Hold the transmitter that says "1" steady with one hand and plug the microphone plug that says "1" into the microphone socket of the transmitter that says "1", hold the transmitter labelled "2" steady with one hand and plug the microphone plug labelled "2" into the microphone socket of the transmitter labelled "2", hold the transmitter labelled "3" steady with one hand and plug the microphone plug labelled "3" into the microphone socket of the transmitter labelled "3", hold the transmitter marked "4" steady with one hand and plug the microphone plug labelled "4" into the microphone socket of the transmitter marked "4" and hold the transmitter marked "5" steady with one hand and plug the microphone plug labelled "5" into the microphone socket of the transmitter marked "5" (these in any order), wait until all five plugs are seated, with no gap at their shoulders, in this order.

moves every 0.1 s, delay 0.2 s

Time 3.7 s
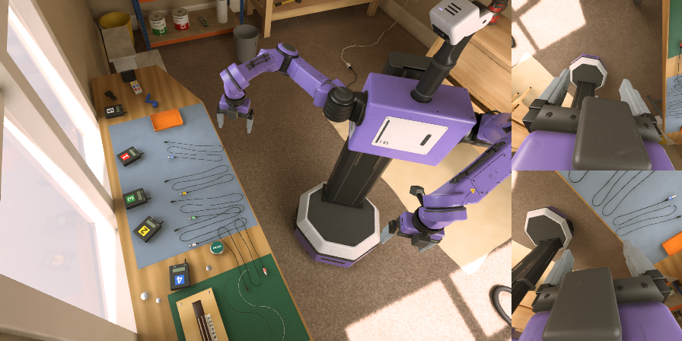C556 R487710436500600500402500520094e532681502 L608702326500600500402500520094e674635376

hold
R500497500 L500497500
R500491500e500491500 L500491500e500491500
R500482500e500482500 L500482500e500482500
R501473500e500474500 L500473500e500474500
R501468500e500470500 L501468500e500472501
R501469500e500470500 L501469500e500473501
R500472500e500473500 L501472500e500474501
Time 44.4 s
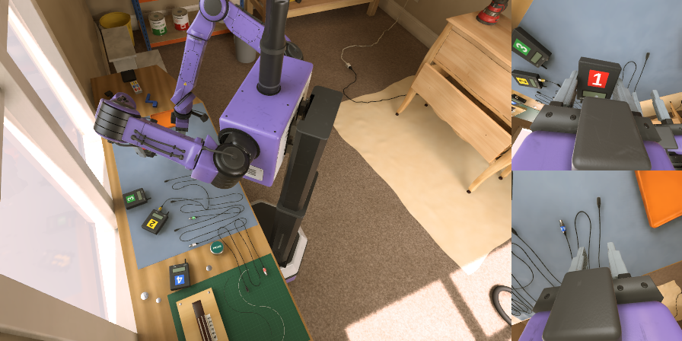C556 R428756464483598499492500600040e469632498 L401746436521597490541501591064e418644378

L501500499
hold
hold
B500500501
B499500505
B499500512
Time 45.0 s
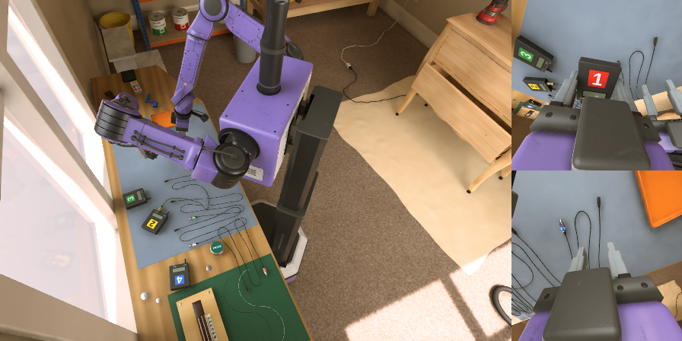C556 R428756464482598499492500600040e469631498 L403746435522597487552500585064e417645379

B498500519
B498500526
B497500532
R500500499500499500500 L500499499 B496500538
B495500543
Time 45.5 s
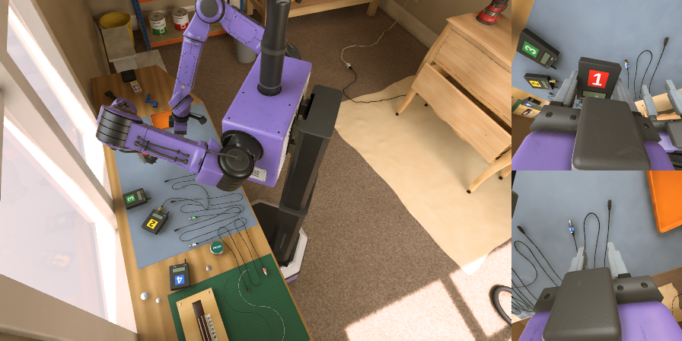C556 R426756458483598498487500599040e466631495 L403746428523597488547500588064e420645374

B495500549
L501499499 B495500555
B494500560
L500500499 B493500565
R500499499 B493500570
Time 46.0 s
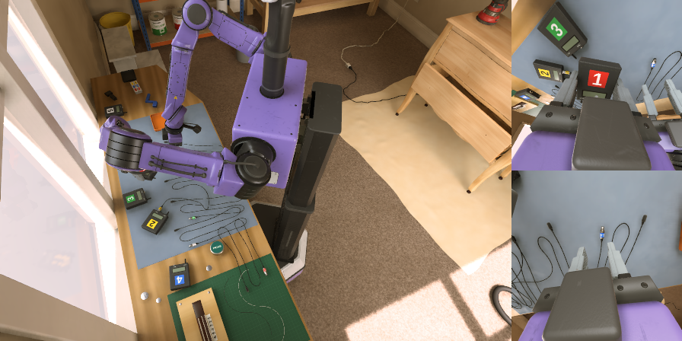C556 R422756441483598495470500595040e456632484 L404746407524597492532500595064e429645357

B493499575
B492499578
B492499581
B491499584
L501499500 B491499588
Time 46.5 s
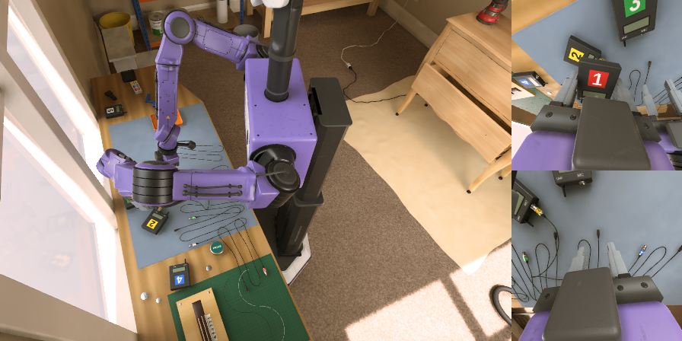C556 R422756413485598491447500585040e444632465 L413746376526597498508500600064e449645335

B491499590
B491499592
B491499593
B490499594
L501499500 B490499594
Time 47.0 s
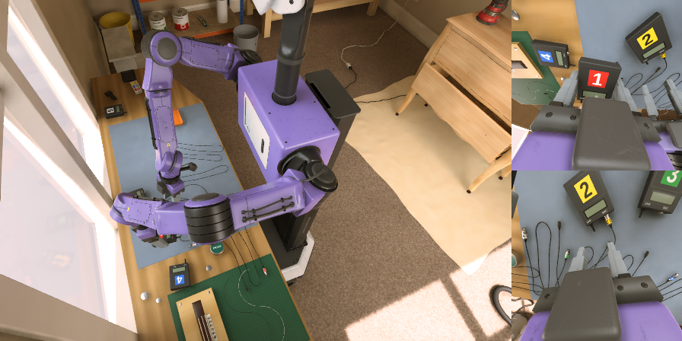C556 R431756381489598487424500565040e436632438 L434746343525597506477500597064e480645315

B490499594
B491499593
B491499592
R500500500 B491499591
B491499590
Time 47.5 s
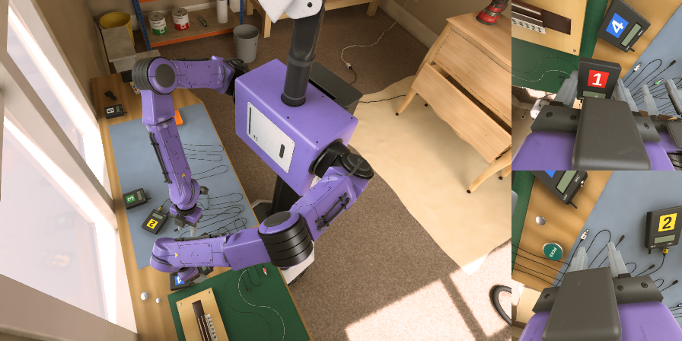C556 R450756352493598484407500537040e438632408 L466746317522597514447500585064e518645305

B492499587
B492499584
B492499580
B492499577
L499499501 B493499572
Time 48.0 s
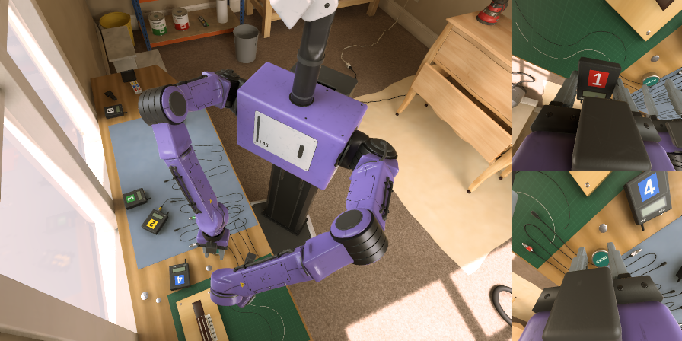C556 R476756332498598483400500508040e448632381 L501746303517597519424500565064e555645307

B493499568
B493499563
R499500501 B494499559
B495499554
B496499548
